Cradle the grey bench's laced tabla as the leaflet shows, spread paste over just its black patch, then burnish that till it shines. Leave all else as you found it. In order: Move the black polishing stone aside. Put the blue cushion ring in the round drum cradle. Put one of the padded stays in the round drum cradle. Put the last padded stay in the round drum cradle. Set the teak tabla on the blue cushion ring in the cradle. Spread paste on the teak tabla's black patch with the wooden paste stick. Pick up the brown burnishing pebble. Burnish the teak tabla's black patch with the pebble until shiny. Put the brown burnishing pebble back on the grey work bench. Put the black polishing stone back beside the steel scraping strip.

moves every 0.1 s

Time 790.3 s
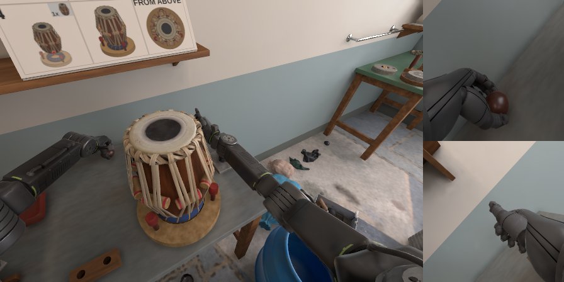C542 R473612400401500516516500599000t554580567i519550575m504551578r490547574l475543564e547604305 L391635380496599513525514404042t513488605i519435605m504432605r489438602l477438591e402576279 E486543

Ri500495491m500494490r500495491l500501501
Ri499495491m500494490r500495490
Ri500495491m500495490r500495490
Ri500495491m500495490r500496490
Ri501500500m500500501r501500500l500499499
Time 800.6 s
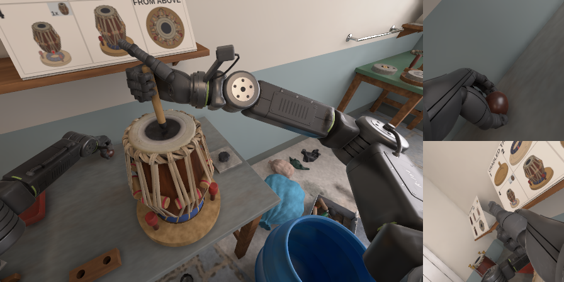C542 R463530316428491431432487572000t555580567i519537550m504534548r490533547l475540552e579563318 L391635380496599513525514404042t512488604i518435605m503432605r489438602l477438591e402576279 E486543

R491500494
R491500496r500501498
R491500499i500501498 Lt502467490
R492500502l500500499
R494500504r500502497
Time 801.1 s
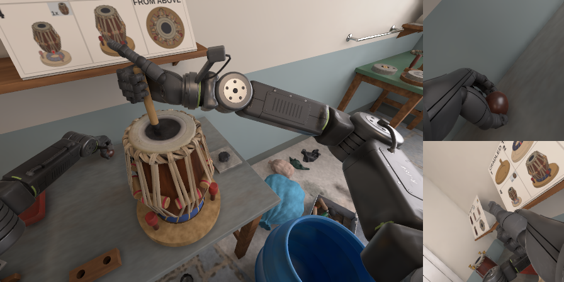C542 R460530315429491431432487572000t555580567i519537549m505534547r490533547l475539552e577562319 L391635380496599513525514404042t512488604i518435605m503432605r489438602l477438591e402576279 E486543

R496500507i500501498
R500501508
R503501507
R505500506
R505500504
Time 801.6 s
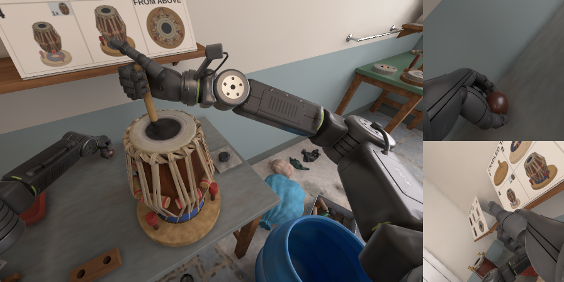C542 R459530318429490431432487572000t555580567i519536549m505534547r490532546l475539552e575564320 L391635380496599513525514404042t512488604i518435605m503432605r489438602l477438591e402576279 E486543

hold
hold
hold
hold
R503501502
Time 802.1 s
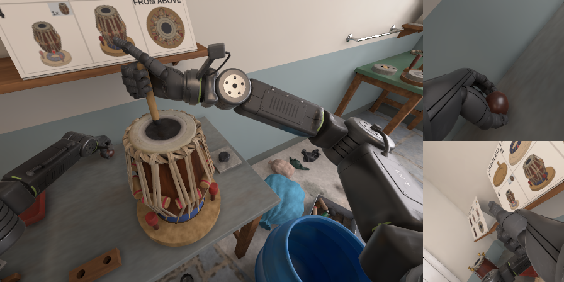C542 R460530319429490431432487572000t555580567i519536549m505534547r490533546l475539552e576565319 L391635380496599513525514404042t512488604i518435605m503433605r489438602l477438591e402576279 E486543

R507501505
R509501508
R509500508
R505500507
R498500504
